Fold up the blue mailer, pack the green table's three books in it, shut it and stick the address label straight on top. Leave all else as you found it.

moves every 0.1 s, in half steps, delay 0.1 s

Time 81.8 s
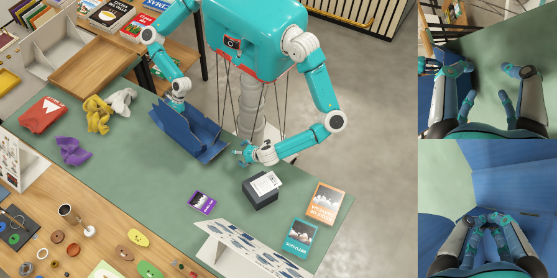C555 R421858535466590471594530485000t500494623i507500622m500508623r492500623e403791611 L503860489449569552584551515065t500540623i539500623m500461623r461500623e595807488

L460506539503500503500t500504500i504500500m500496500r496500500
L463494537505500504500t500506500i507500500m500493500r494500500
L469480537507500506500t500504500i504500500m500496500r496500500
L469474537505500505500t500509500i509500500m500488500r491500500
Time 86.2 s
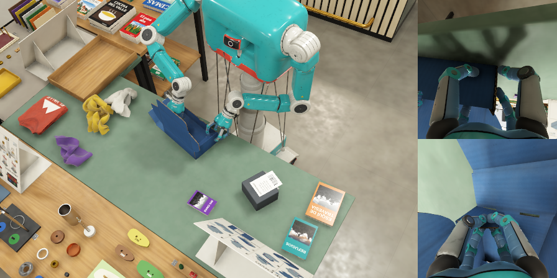C555 R421858535466590471594530485000t500494623i507500622m500508623r493500623e403791611 L473862515452582468587549494051t500532622i528500621m500468621r473500621e571831535

L504506495510502478500i501500501
L504504495507500481500t500495499i494500499m500508499r506500499
L503502497506500485500
L505502497506500487500i494500499
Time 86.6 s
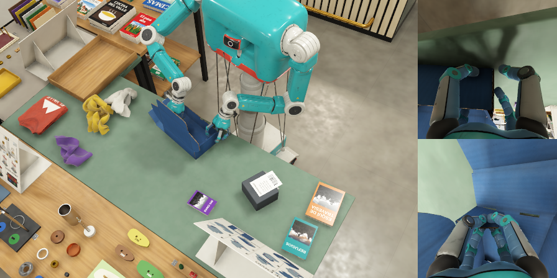C555 R421858535467590471594530485000t500494623i507500622m500508623r493500623e403791611 L474863514464590474593536495055t500533622i527500621m500465623r474500621e564831533

L507504498505500489500r503500500
L505504497503500490500i499500500
L505502497502500492500
L505502497502500492500
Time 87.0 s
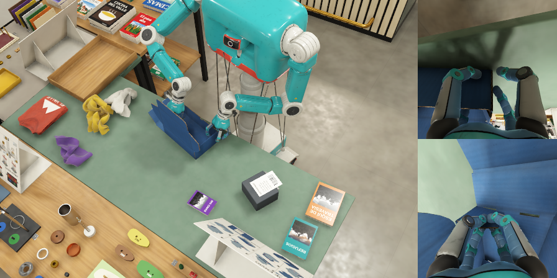C555 R421858535467590471594530485000t500494623i507500622m500508623r493500623e403791611 L475863515469592476595530495052t500530622i523500621m500464623r478500621e561831532

L507504498503500490500
L507504498
L505504497502498494500
L505504497
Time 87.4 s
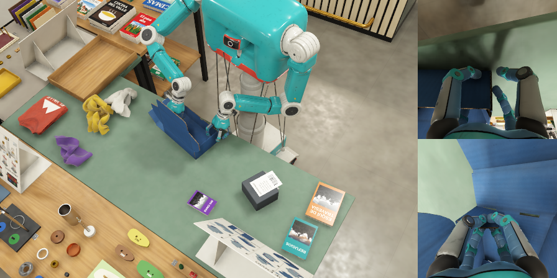C555 R421858535467590471594530485000t500494623i507500622m500508623r493500623e403791611 L476863515473593477596527495053t500530622i523500621m500463623r479500621e560831532

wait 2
Rt500520486i474500480m500473479r527500479
Rt500508496i489500494m500488494r512500494
Rt500499500i501500500m500501500r499500500
Rt500498500i502500500m500502500r498500500
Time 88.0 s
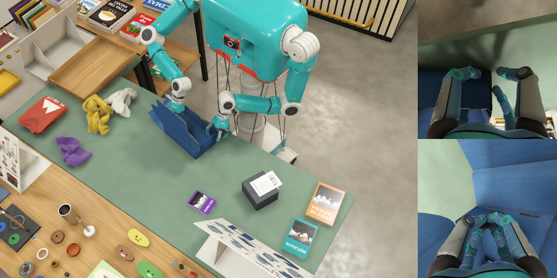C555 R421858535467590471594530485002t500493623i507500623m500508623r492500623e403791611 L476863515473594477596526496053t500530622i523500621m500463623r479500621e560831532

Rt500497499i503500500m500504500r497500500
Rt500497499i503500499m500504499r497500499
Rt500488500i512500500m500512500r489500500 Lt500497500i497500500m500512498r503500500
Rt500486500i517500500m500515500r485500500 Lt500496499i495500499m500513497r505500499
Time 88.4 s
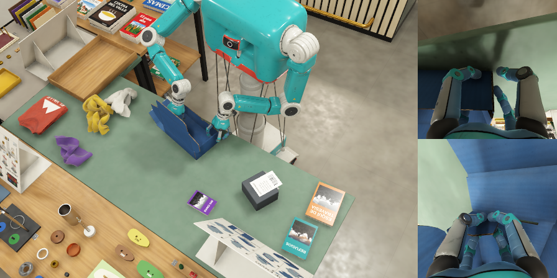C555 R421862536468591473595529485009t500489623i510500622m500512623r488500623e404792611 L476863514474594477597526496050t500529622i523500621m500466623r478500621e560831532

Rt500490500m500510501r486500500 Lt500495499i494500499m500514497r507500498
Ri506500501m500505500r494500500 Lt500496499i494500498m500514496r508500497
Rr500500501 Lt500496499i495500498m500515496r508500497
Rr502500500 Lt500497499i495500498m500516495r509500496
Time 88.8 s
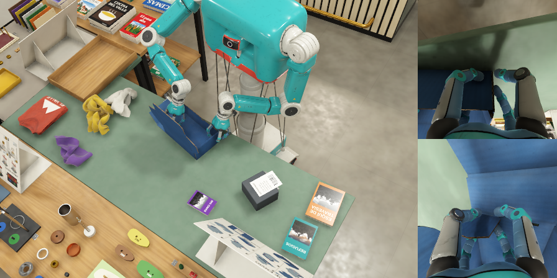C555 R421862536468591473595529485032t500478623i525500623m500523623r475500623e404792611 L476863514474594477597525496042t500524621i517500619m500469623r480500621e560831532

Ri498500500r502500500 Lt500497499i495500498m500517494r510500496
Lt500497499i494500497m500517494r511500495
Lt500497499i493500497m500518493r512500495
Lt500497499i492500496m500519493r513500494
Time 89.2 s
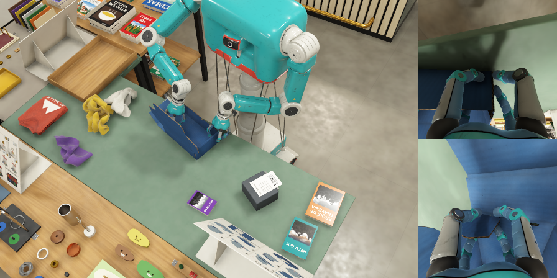C555 R421862536468591473595529485032t500478623i523500623m500523623r477500623e404792611 L476863514474594477597525496036t500521619i516500619m500471622r480500620e560831532

Lt500497498i491500495m500520492r515500493
Lt500497499i490500495m500520492r516500493
R502498501 Lt500497499i489500494m500520491r517500492
Lt500497499i488500493m500521490r518500491
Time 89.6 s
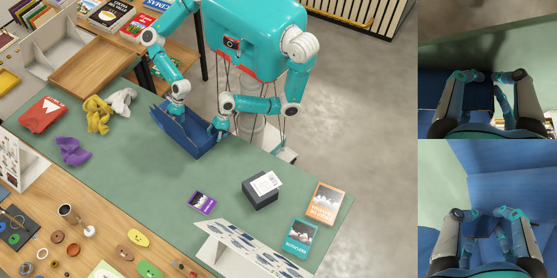C555 R421862536468591473595529485032t500478623i523500623m500523623r477500623e404792611 L476863514474594477597525496030t500517618i516500619m500474622r480500621e560831532

Li487500493m500522490r519500490
Lt500498499i486500492m500522489r520500489
Lt500498499i485500492m500522489r521500489
R502496501 Lt500497499i484500491m500522489r522500488
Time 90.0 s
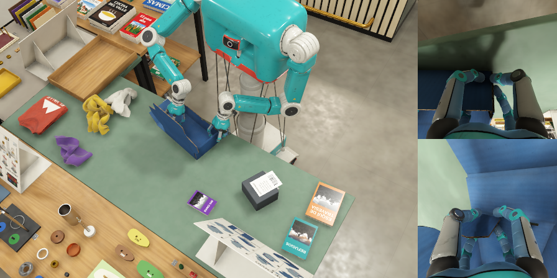C555 R422862536468591473595529485032t500478623i523500623m500523623r477500623e404792611 L476863514474594478597525496025t500515617i515500619m500477621r480500620e560831532

R500476500502500499500 Lt500497499i483500490m500523488r523500487
R498450499504502495500t500501500i499500500m500499500r502500500 Lt500497498i482500489m500523487r525500485
R503436497503498490500t500503499i495500498m500496499r505500498 Lm500523487
R510438494504494485500t500502500i498500500m500499500r502500500 Lt500498498i481500488m500523486r526500484
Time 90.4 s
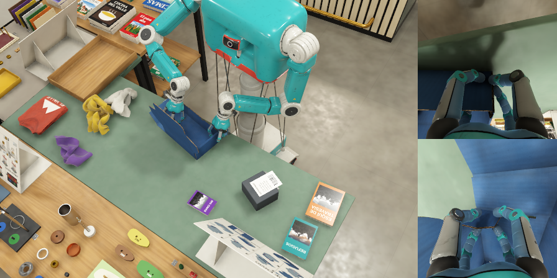C555 R421856536470592475595527485031t500478623i522500623m500523623r478500623e403789611 L476863514475594478597525496019t500512616i515500619m500480620r480500620e560831532

R517446492502490478500t500502499i497500499m500497499r503500499
R525456491499484473500t500507497i490500496m500490496r510500496 Lt500499500i485500490m500519488r524500485
R535464481496482470500t500504501i496500501m500496501r504500501 Li488500492m500518489r523500486
R542472468492484469500t500502501 Lt500500501
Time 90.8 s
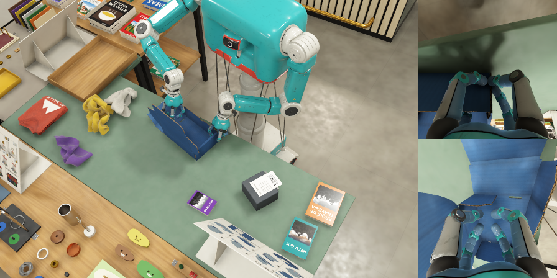C555 R426845534489596473599510495021t500483621i516500621m500517621r484500621e399783612 L476863514475594478597525496014t500510614i509500616m500483619r483500620e560831532

R552482454486488469500t500501502i500500502m500500502r500500502
R560494442481492472500t500504501i496500501m500497501r504500501
R566500435478494473500t500505500i495500500m500495500r505500500
R566500433478494473500t500505500i495500500m500495500r505500500
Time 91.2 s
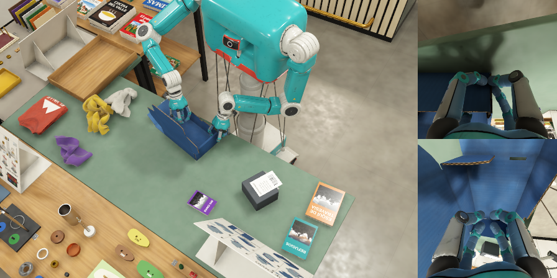C555 R439842523513592463599488504016t500486624i514500623m500515623r486500623e401785609 L476863514475594478597525496014t500510615i509500616m500483619r483500620e560831532

R567500431476494473500t500506500i494500500m500494500r506500500
R565500431476494473500t500505500i494500500m500495500r505500500
R564512433481494478500t500505500i494500500m500495500r506500500
R561524436488496484500t500506499i494500499m500494499r506500499
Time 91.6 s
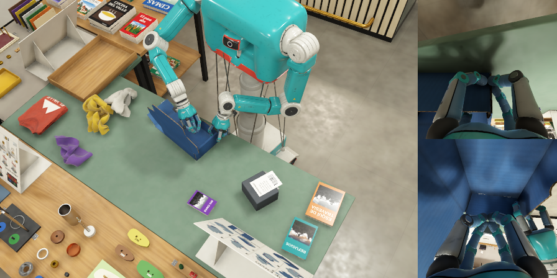C555 R454843507533580450594469512005t500492624i509500624m500510624r491500624e409793603 L476863514475594478597525496014t500510615i509500616m500483619r483500620e560831532

R545520459492498492500m500494499r506500499
R516506486t500504498i493500497m500494497r506500497
Rt500506497i491500496m500492496r509500496
R499498502i490500496
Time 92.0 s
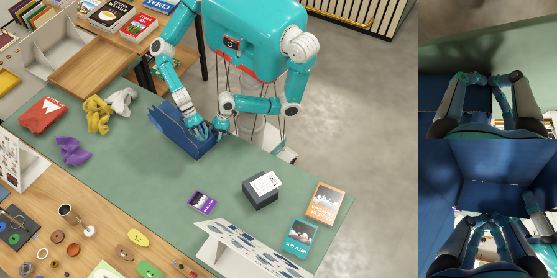C555 R461846500538575446592464515002t500493624i507500625m500508624r493500625e416797596 L476863514475594478597525496014t500510615i509500616m500483619r483500620e560831532

hold
hold
Ri491500495
hold
Ri492500495
hold
Rr507500496
Rt500505497
Ri492500496
hold
Rt500505497m500493496
Ri493500496
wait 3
Rm500494497
Rr506500496
Rt500504497
hold
hold
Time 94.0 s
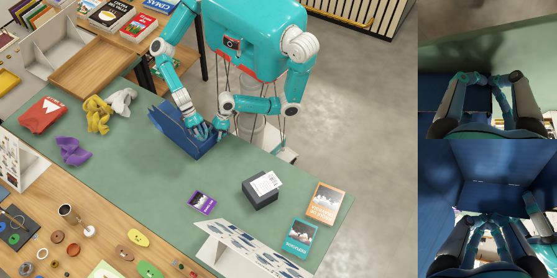C555 R461846500538575446592465515001t500493623i507500624m500507624r493500624e416797596 L476863514475594478597525496014t500510615i509500616m500483619r483500620e560831532

hold
hold
hold
Ri494500497
hold
hold
Ri494500496
hold
Rr506500497
Ri494500497
Rm500495497
hold
Rt500504498
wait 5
Rt500503497i494500497r505500497
hold
hold
hold
hold
Rt500497500i499500500m500499500r500500501
Rt500500501m500497500r501500500
hold
hold
Rt500503499r503500499
Rt500504499
Rt500502499i499500499m500497498r501500499
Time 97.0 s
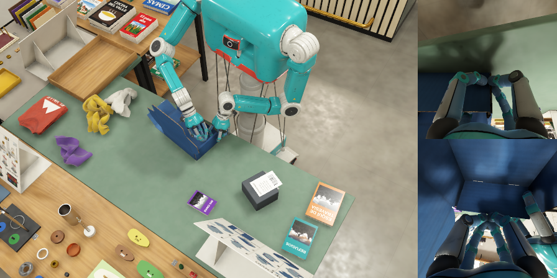C555 R461846500538575446592465515002t500492623i508500625m500508625r492500624e416797596 L476863514475594478597525496014t500510615i509500616m500483619r483500620e560831532

Rt500502497i494500496m500493495r505500496
Rt500502497m500492495
Rt500502498m500493496
hold
hold
hold
hold
hold
hold
hold
Rt500503499i496500497
Rm500494497
hold
hold
hold
hold
hold
hold
hold
hold
hold
Rr504500498
hold
hold
hold
hold
hold
hold
hold
hold
hold
hold
hold
Rm500495497
hold
hold
Ri496500498
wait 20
Rr503500498
hold
hold
hold
Rr504500498
hold
hold
hold
hold
hold
hold
hold
hold
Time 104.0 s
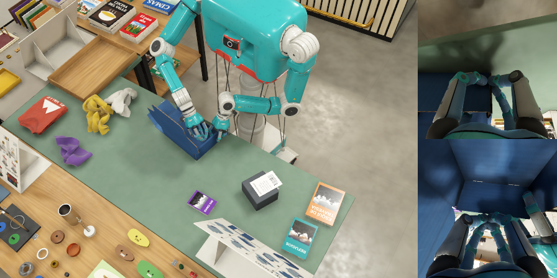C555 R461846500538575446592465515001t500493623i508500623m500507623r492500623e416797596 L476863514475594478597525496013t500510615i509500616m500484619r483500620e560831532

Rt500503499
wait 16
Rt500503499
hold
hold
hold
hold
hold
hold
hold
hold
hold
hold
hold
R504504495
R505510489502498501500
R504514493
R501518498500498500500
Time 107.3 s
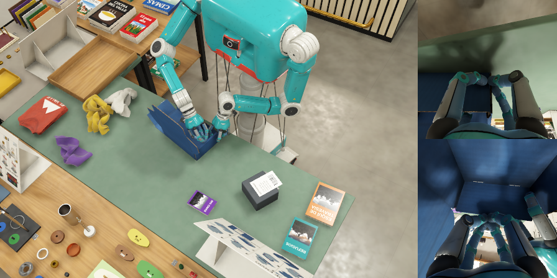C555 R462848499538576447592464515001t500493623i508500623m500507623r492500623e417797595 L476863514475594478597525496013t500510615i509500616m500484619r483500620e560831532

R497520503
R496524505t500507497i492500496m500489494r510500495
R496528507t500516490i480500486m500476483r523500484 Lm500514491
R493534509t500523483i470500475m500466471r532500473 Lm500513492
